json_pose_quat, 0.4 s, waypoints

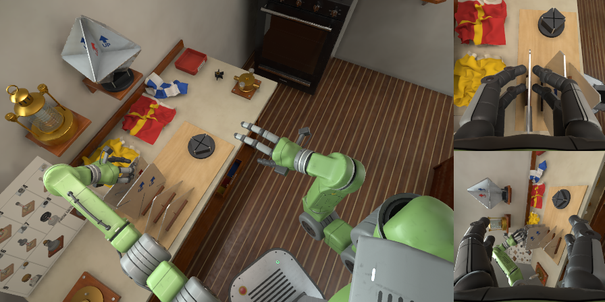R 458 -128 383, 86 28 -44, -35 -32 -88, 126, tips 18 -74 147, 18 74 147, -18 74 147, -18 -74 147. L 719 222 202, 21 -53 -82, -91 -40 3, 9, tips 18 12 147, 18 -13 147, -18 -13 147, -18 13 147. Base. Camera 206 115 1028, 39 -23 -89, -58 -82 -4
{"right": {"position": [0.458, -0.128, 0.383], "rotation": [0.395, -0.732, 0.427, -0.354], "gripper": 0.126, "thumb": [0.018, -0.074, 0.147], "index": [0.018, 0.074, 0.147], "middle": [-0.018, 0.074, 0.147], "ring": [-0.018, -0.074, 0.147]}, "left": {"position": [0.719, 0.222, 0.202], "rotation": [0.176, 0.802, -0.516, 0.244], "gripper": 0.009, "thumb": [0.018, 0.012, 0.147], "index": [0.018, -0.013, 0.147], "middle": [-0.018, -0.013, 0.147], "ring": [-0.018, 0.013, 0.147]}, "base": [0.000, 0.000, 0.000]}

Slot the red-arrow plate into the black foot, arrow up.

{"right": {"rotation": [0.395, -0.733, 0.426, -0.354]}, "left": {"position": [0.721, 0.218, 0.188], "rotation": [0.175, 0.802, -0.516, 0.244], "gripper": 0.000, "thumb": [0.018, 0.004, 0.147], "index": [0.018, -0.004, 0.147], "middle": [-0.018, -0.004, 0.147], "ring": [-0.018, 0.004, 0.147]}}
